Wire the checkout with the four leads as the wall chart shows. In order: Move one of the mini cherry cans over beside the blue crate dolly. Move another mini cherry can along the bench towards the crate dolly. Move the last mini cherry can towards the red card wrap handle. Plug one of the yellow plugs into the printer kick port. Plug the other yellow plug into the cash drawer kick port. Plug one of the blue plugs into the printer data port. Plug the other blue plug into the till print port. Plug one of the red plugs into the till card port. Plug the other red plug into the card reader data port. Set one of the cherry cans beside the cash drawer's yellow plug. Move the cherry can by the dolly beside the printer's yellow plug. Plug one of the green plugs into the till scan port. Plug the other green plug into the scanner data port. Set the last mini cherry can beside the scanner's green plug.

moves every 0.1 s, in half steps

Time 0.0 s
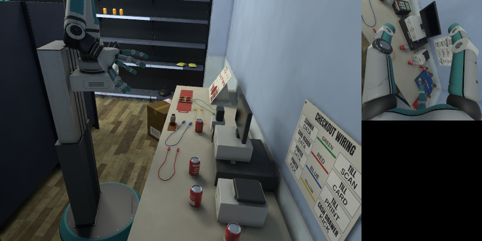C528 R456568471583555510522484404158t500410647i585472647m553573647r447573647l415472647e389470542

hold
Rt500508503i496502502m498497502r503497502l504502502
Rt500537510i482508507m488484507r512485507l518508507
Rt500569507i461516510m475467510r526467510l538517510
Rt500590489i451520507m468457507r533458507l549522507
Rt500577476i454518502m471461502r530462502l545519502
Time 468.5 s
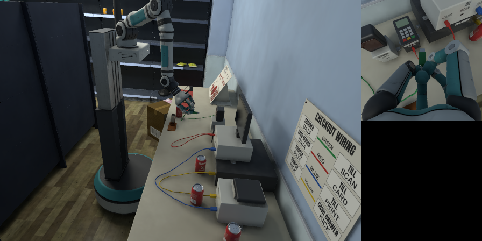C528 R526646552567567469426562475016t500516621i519490606m507507634r513482589l493498633e471504583

R476486413484486510500
R482488418479486516500
R492492428477488522500
R497496443478492526500
R505498460481496529500
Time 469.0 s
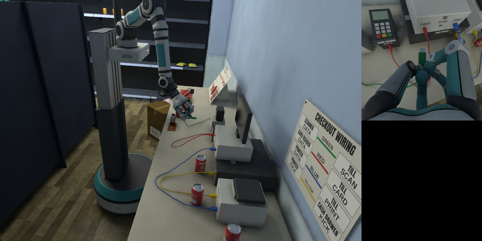C528 R522645530559572464421543457016t500516621i519490606m507507634r513482589l493498633e464503578

R509498471483500530500
R510500475489500530500
R511502478494500526500
R509502476499502523500
R512502476505500519500
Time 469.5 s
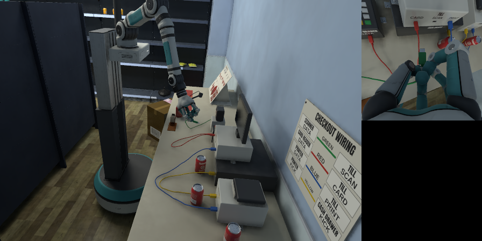C528 R524646523542580457414520453016t500516621i519490606m507507634r514482588l493498633e469503581

R512502476509498515500
R508504475511500512500
R503504474514500509500
R505502478513498503500
R509500479515496497500
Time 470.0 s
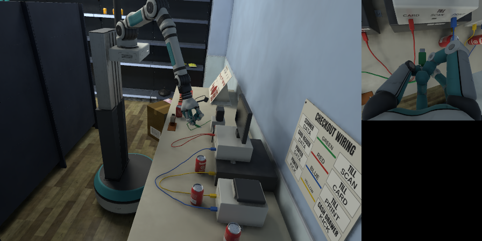C528 R527648516532589466412514454016t500516621i519490606m507507634r513482589l493498633e469507579

R511502478519494490500
R512504473521492484500
R514502470522492479500
R510502472519492477500
R509502474514492473500
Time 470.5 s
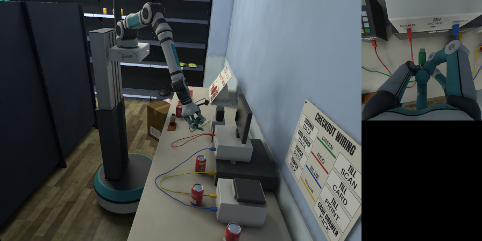C528 R531649509545588485418534454016t500516621i519490606m507507634r513482589l493498633e464515571

R508504475511492468500
R506506477508494465500
R509514471504494470500
R512526463502492478500
R518536466503492487500
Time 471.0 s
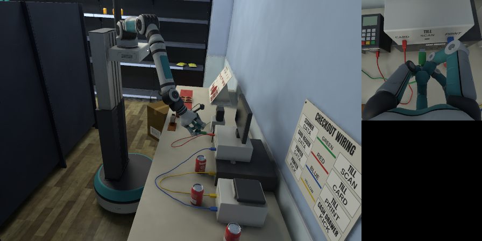C528 R535653501567574495433556451016t500516621i519490606m507507634r513482589l493498633e458530563

R526536475
R530528486500498500500
R529520496
R521512499
R509504502498500499500
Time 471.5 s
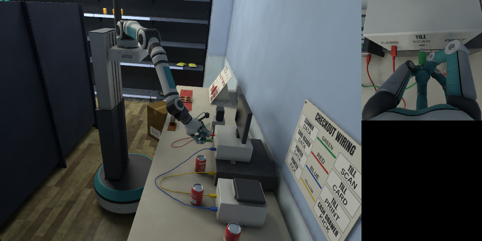C528 R542660497568573497436558450016t500516621i519490606m507507634r513482588l493498633e460545563

hold
hold
hold
R499498502
hold
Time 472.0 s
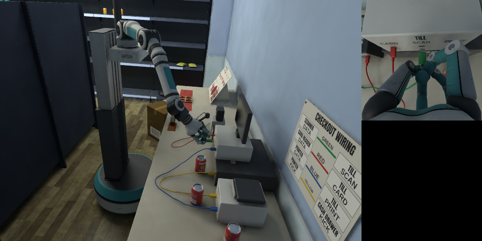C528 R542661497568573497436558450016t500516621i519490606m507507634r513482589l493498633e460546563

hold
hold
hold
R498496506
hold
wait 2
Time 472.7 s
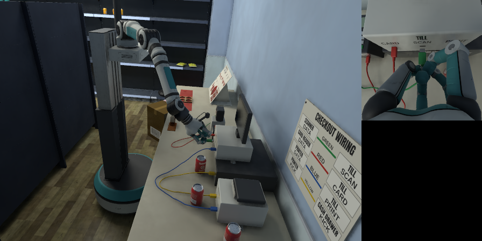C528 R542661497568573497436558450016t500516621i519490606m507507634r513482589l493498633e460545563

R497500503500498500500
R499504504
R500502503500498500500
hold
hold
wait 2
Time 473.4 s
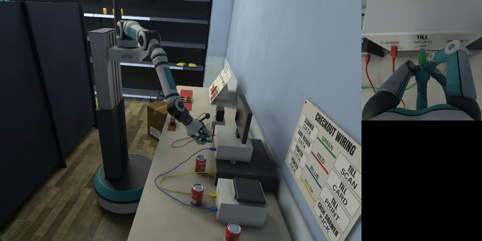C528 R543661497568573498436558449016t500516621i519490606m507507634r513482589l493498633e460547563

R502498501
R506498499
R506498499
R504496501
R503496503
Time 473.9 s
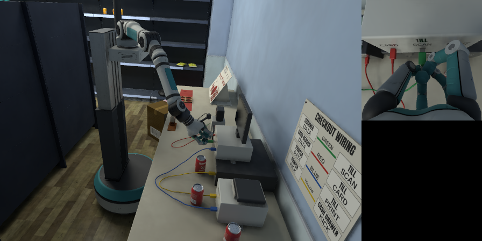C528 R544661497568573498436558449016t500516621i519490606m507507634r513482589l493498633e461548563

R506496502
R507496501
R507496501
hold
hold
R503494503
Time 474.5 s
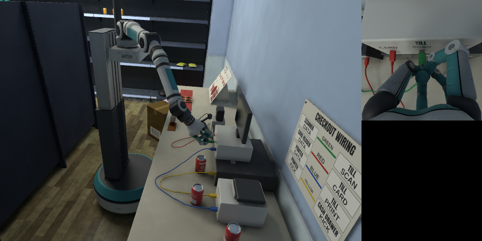C528 R545661497568573498436558450016t500516621i519490606m506508634r513482589l493498633e461549564

R503492503
R503490503
R505492504
R507494504
R513494503
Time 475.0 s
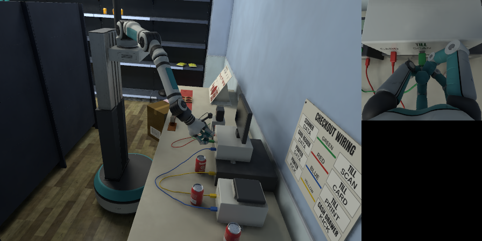C528 R546660497568573498436558449016t500516621i519490606m506508634r513482588l493499633e461548564

R516494503
R519494502
R519494502
R520494504
hold
